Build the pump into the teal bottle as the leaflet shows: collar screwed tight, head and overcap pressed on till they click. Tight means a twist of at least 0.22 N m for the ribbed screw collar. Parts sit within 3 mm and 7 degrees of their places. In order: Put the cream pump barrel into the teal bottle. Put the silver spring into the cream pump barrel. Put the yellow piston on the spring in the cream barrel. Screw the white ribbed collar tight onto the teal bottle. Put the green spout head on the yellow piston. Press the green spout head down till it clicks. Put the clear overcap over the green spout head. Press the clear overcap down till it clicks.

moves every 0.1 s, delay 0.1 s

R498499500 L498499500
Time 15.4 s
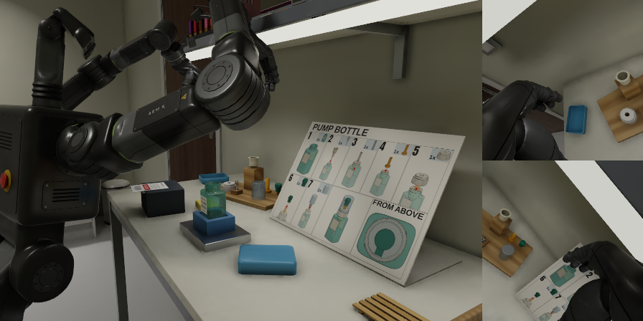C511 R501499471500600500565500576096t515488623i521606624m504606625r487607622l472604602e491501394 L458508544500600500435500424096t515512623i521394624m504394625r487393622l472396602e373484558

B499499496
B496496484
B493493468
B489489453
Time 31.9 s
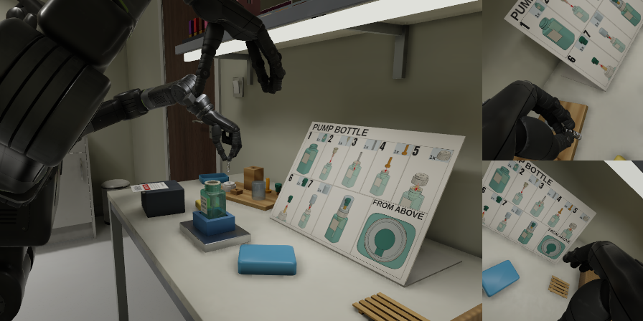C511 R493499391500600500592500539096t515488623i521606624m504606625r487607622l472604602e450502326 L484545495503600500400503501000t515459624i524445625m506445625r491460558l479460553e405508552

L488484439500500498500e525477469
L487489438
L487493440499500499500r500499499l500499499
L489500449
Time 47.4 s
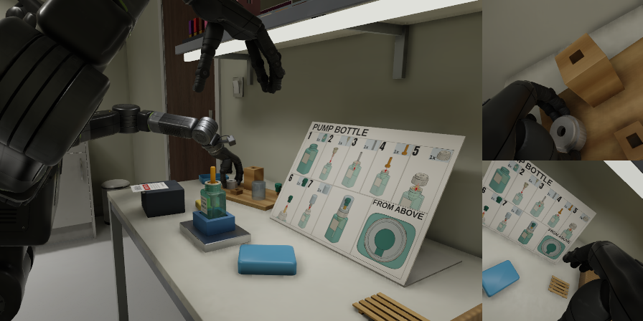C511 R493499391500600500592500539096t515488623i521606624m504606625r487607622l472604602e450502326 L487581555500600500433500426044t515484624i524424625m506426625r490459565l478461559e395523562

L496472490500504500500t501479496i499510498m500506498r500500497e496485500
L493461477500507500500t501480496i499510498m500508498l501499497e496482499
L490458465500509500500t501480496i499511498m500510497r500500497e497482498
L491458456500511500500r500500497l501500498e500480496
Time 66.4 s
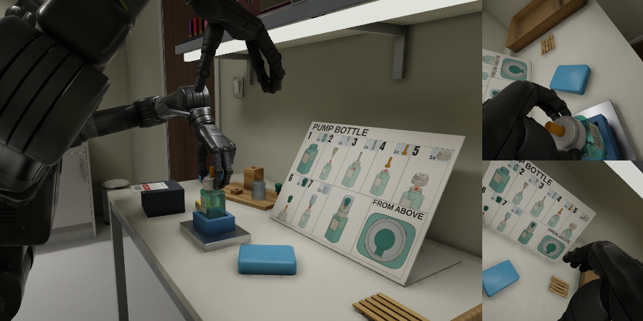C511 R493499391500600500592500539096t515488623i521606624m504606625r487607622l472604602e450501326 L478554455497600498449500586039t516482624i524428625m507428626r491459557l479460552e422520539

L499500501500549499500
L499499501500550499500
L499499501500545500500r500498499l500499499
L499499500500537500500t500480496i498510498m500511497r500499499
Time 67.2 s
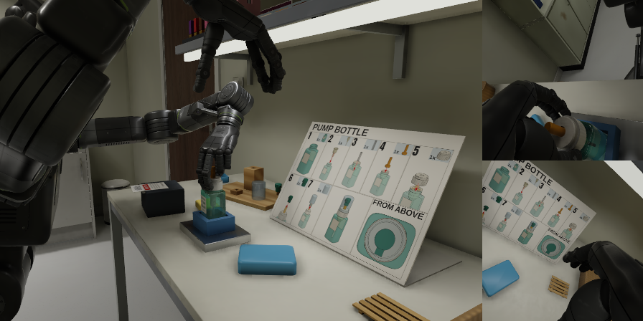C511 R493499391500600500592500539096t515488623i521606624m504606625r487607622l472604602e450501326 L478554455497600500537501593043t516484625i525427626m507426626r490458557l478459551e434528522

L499499501500492500500t500502500i500498500m500498500
L499499500500481500500t500503500i500497500m500497500e492497517
L499499501500468500500t499506500i500492500m500493500r500501504l501501502
L498499501500457500500t499503500l501502503
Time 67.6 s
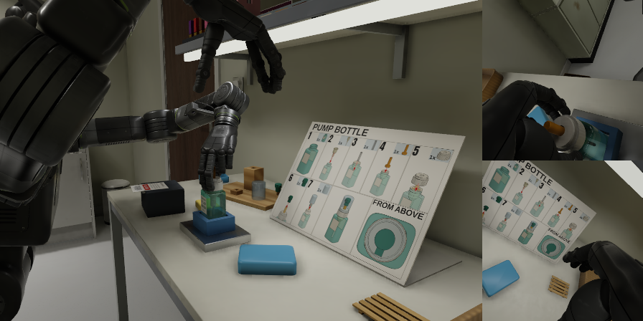C511 R493499391500600500592500539096t515488623i521606624m504606625r487607622l472604602e450501326 L478554455497600500512501599050t516487625i524422626m507422626r490459558l478459552e430527529

L498499501500452500500i499496500l501501505
L498499500500451500500r500500505e480478525
L499498500500451500500l500500503
L498498500500453500500r500500504
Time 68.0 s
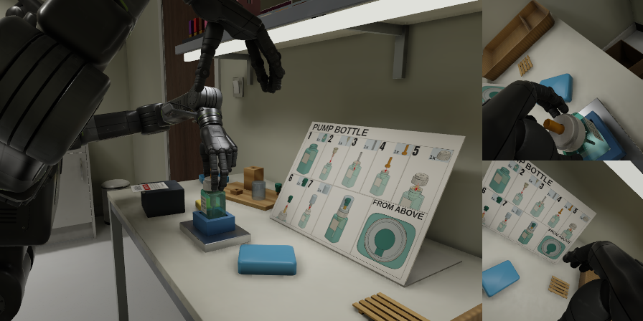C511 R492499391500600500592500539096t515488623i521606624m504606625r487607622l472604602e450501326 L478554455498600499453500588056t515489625i523418626m507418626r490460563l479461557e424522538

L498499500499453500500l500500502
L499499500499453500500
L499499500500453500500
L499498500500452500500
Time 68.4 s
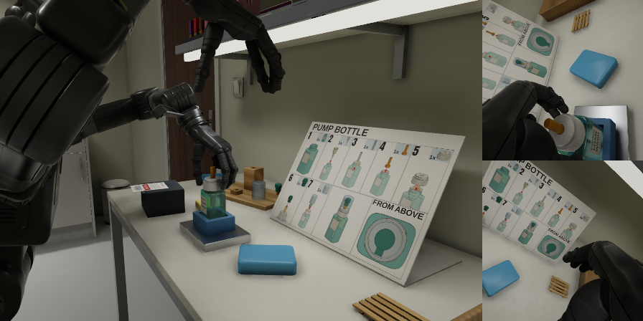C511 R493499391500600500592500539096t515488623i521606624m504606625r487607622l472604602e450501326 L478554455499600497408500538056t515489625i523418626m507418626r490460566l478461559e420510539

L499498500500452500500t500497500i500503500m500504500e512474466
L499499500500459500500t500495500i500505500m500506500
L499499500501469499500i500505500m500506500
L499499500500483500500t500496500i500505500m500506500
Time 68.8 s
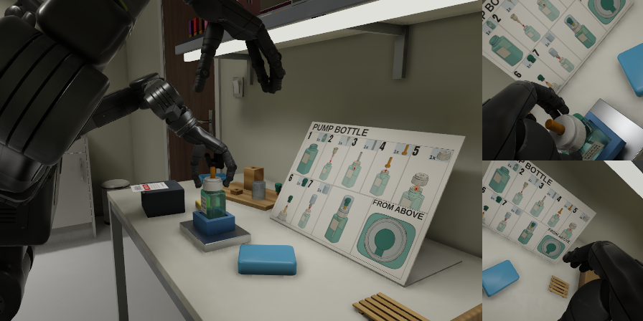C511 R493499391500600500592500539096t515488623i521606624m504606625r487607622l472604602e450501326 L478554455501600498404501473047t515485625i523423626m507423626r490460566l478461559e426499524

Lt500496500i500506500m500506500
Lt500496500i500506500m500507499
Lt500500499i500506500m500501499
Lt500494499i500503499m500504498
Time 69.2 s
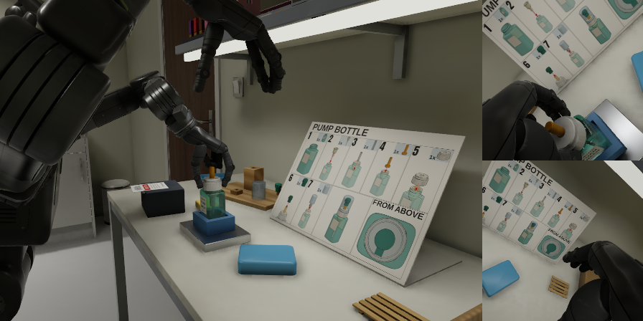C511 R493499391500600500592500539096t515488623i521606624m504606625r487607622l472604602e450501326 L478554455501600498405500468042t515485625i524428626m507427626r490460566l478461559e426499523

Lt500485498i500505499m500507498r500500498l501500498
L498499501500502500500t501479496i499507498m499509497r500500497
L498499501500510500500i499508498m499510497r500500497l501500497
L499499501500521500500r500500497
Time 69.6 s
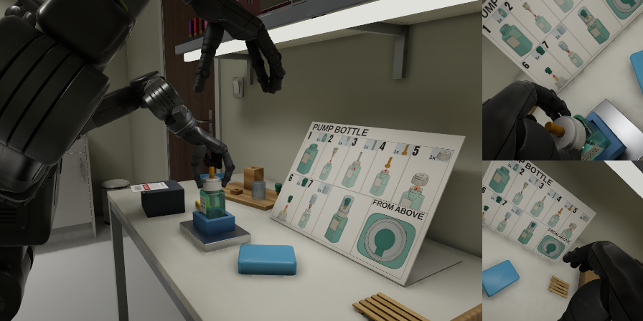C511 R493499391500600500592500539096t515488623i521606624m504606625r487607622l472604602e450501326 L478554455501600498405500470040t515483624i524428625m506427625r490460564l479461557e426499523

L499499501500533500500i499509498r500500497l500500498e490512525
L499499501500540500500r500500497l500500498
L498499501500535500500t500481496i499510498m500511497r500500497l500499498
L498499500499527500500t500480496l500499498
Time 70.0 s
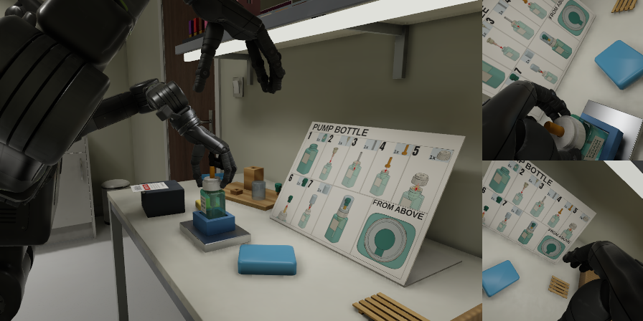C511 R493499391500600500592500539096t515488623i521606624m504606625r487607622l472604602e450501326 L478554455499600498402500517040t516482624i523428625m506427625r490460560l479460554e422504533

L498499500499522500500r500499497l500499498
L499499501500520500500l500499498
L499499501500520500500
L498499501500520500500t499480496r499499499l500499499e499509505
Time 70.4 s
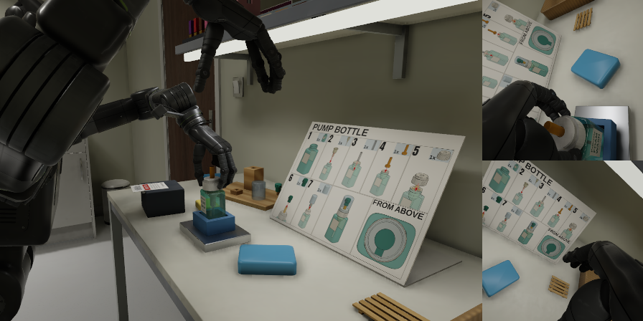C511 R493499391500600500592500539096t515488623i521606624m504606625r487607622l472604602e450501326 L478554455499600498412500548039t517482624i523428625m506427625r490459557l478459552e421510538

L498499501500520500500
L498499501500521500500
L498499500500521500500t496480496r500498499
L498499500500520500500t493480495
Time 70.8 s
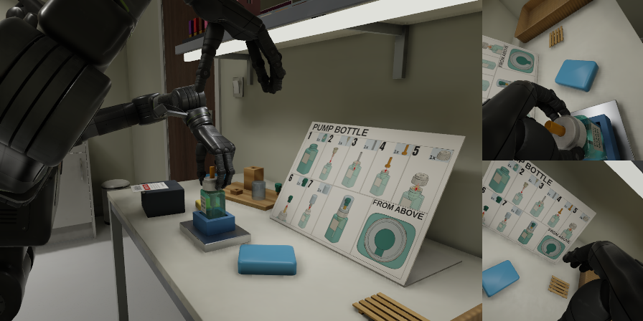C511 R493499391500600500592500539096t515488623i521606624m504606625r487607622l472604602e450502326 L478554455498600498429500571039t520482624i523427625m505428625r490458556l478458551e421514540

L498499500500516500500
L498499500500511500500t490481495i500512497
L498499500500508500500
L498499500500497500500t488481495m502509497
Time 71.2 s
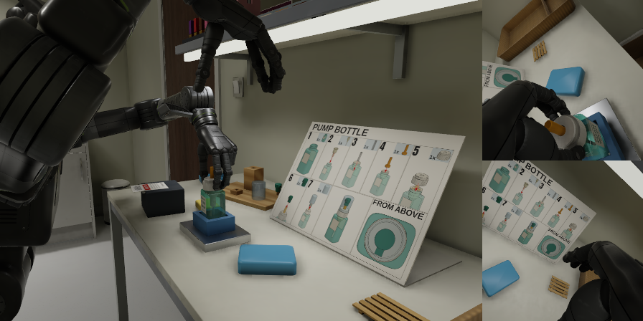C511 R493499391500600500592500539096t515488623i521606624m504606625r487607622l472604602e450502326 L478554455498600499444500583038t521482624i524427625m505429625r490457556l478458551e422518539

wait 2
Lt489480495i498510498
hold
Lt494490498i499505499m501505499
L498499501t501500500i501500500m500501500
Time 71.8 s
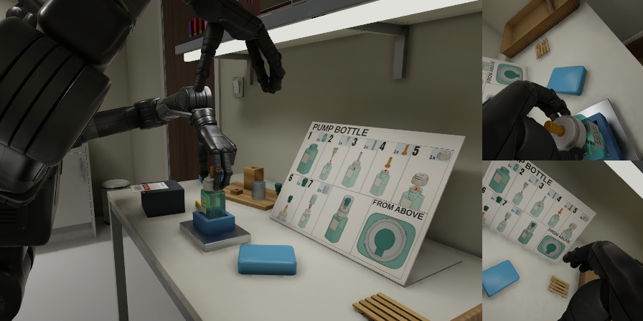C511 R493499391500600500592500539096t515488623i521606624m504606625r487607622l472604602e450502326 L478555455498600499440500580039t518482624i524427625m505428625r490457556l478458551e422518540

L498498502t501501500i501499500m500499500
Lt501501500i500499500m500499500
L498490502t500502500i500499500m500498500
L499477501t500503500i500498500m500498500
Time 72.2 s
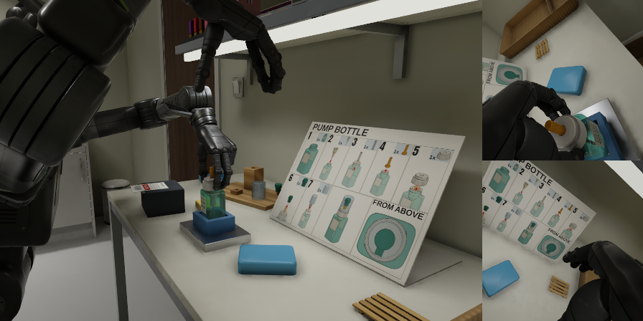C511 R493499391500600500592500539096t515488623i521606624m504606625r487607622l472604602e450502326 L478554455498600499441500580043t519484624i524425625m505426626r490457556l478458551e422518540

L499467501t496494500i499500500m501501499r500503510l501503509
L499465501t496494500
L505467509500498500500m501501500r500502508e497482497
L512472521500494500500t499496500
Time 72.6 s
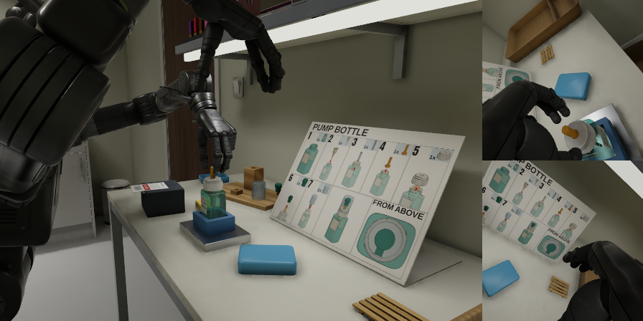C511 R492499391500600500592500539096t515488623i521606624m504606625r487607622l472604602e450502326 L478543456498600499441500581040t516481624i524425625m506426625r490460564l479461558e422513538

L520482534500489500500t500494499i500504499m500503499r500499500l500500499
L527493545500484499500t500499500i500502500m500502500r500500501l500500499
L532503551500481499500t500499500i500504500m500503500r500500501
L532512551500480499500t500495499i500502500m500502500r500500499
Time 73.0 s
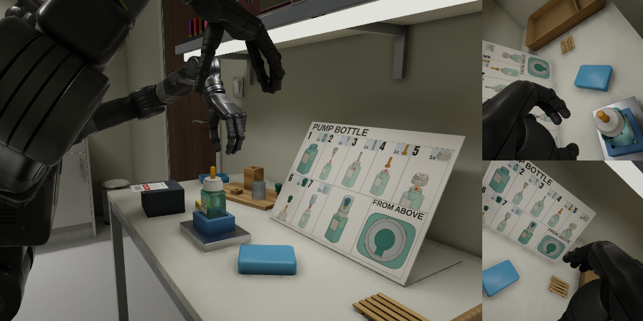C511 R493499391500600500592500539096t515488623i521606624m504606625r487607622l472604602e450501326 L486535469498600499429500571033t515476624i523427625m506428625r490459566l479461559e419509541

L532518550501478500500t500500501i500501500r500500499l500500501e493503508
L531520549501477500500t500498500i500501500m500502500
L531521548501477499500t501492498i500505499m500505499r500500498l500499498
L530524547501477499500t500501500i500501500m500500501r500500501l501500500
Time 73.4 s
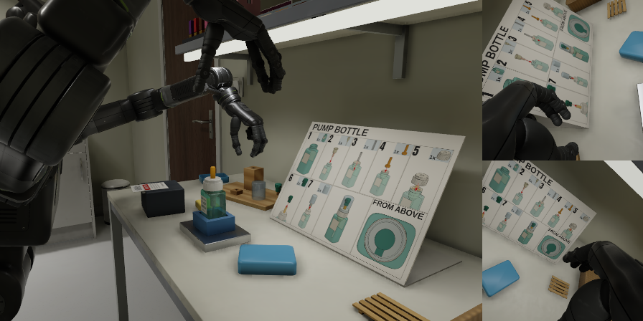C511 R493499391500600500592500539096t515488623i521606624m504606625r487607622l472604602e450502326 L501542490499600499411499545030t515475624i523429625m506430625r490460566l478461560e416511544

L530526547501477499500r500500501
L530527546501478499500
L529529544501479499500m500499500e510511492
L528531544501480499500t500501500e513512489
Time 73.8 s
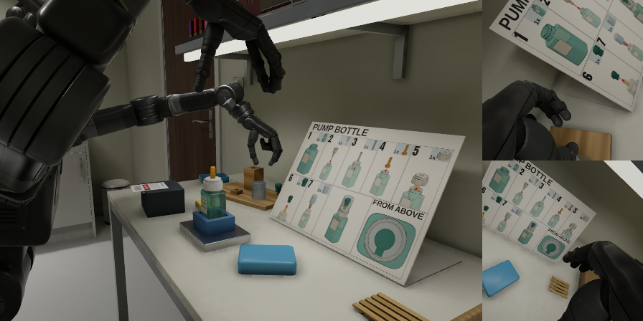C511 R493499391500600500592500539096t515488623i521606624m504606625r487607622l472604602e450502326 L514553510499600499401499514029t515475624i523430625m506431626r490460566l479461560e418516543

L526530540501484499500t500501500e514514486
L522527534500487499500
L514519523500492499500
L506510511501496500500
